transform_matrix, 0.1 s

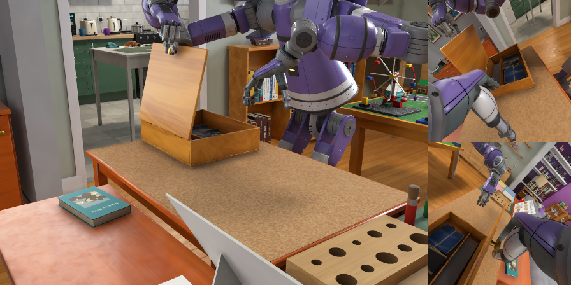R 501 -79 1118, 9 0 -100, 1 100 0, 9, tips 15 30 124, 16 62 125, 7 45 63, -11 43 56. L 349 218 978, 0 0 -100, -33 94 0, 96, tips 15 12 123, 21 -104 125, 4 -106 125, -13 -107 122. Base. Camera 1166 1122 1239, -54 -78 -30, -82 57 -1
right matrix: -0.996 0.009 0.085 0.501 0.010 1.000 0.002 -0.079 -0.085 0.002 -0.996 1.118; gripper: 0.009; thumb: 0.015 0.030 0.124; index: 0.016 0.062 0.125; middle: 0.007 0.045 0.063; ring: -0.011 0.043 0.056
left matrix: -0.943 -0.334 -0.003 0.349 -0.334 0.943 0.001 0.218 0.002 0.002 -1.000 0.978; gripper: 0.096; thumb: 0.015 0.012 0.123; index: 0.021 -0.104 0.125; middle: 0.004 -0.106 0.125; ring: -0.013 -0.107 0.122
base: 0.000 0.000 0.000

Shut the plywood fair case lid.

right matrix: -0.996 0.009 0.084 0.500 0.009 1.000 0.001 -0.078 -0.084 0.002 -0.996 1.121; gripper: 0.000; thumb: 0.017 0.052 0.117; index: 0.019 0.040 0.117
left matrix: -0.942 -0.334 -0.002 0.349 -0.334 0.942 0.001 0.218 0.002 0.002 -1.000 0.979; thumb: 0.016 0.013 0.123; index: 0.021 -0.105 0.125; middle: 0.004 -0.107 0.125; ring: -0.013 -0.107 0.121
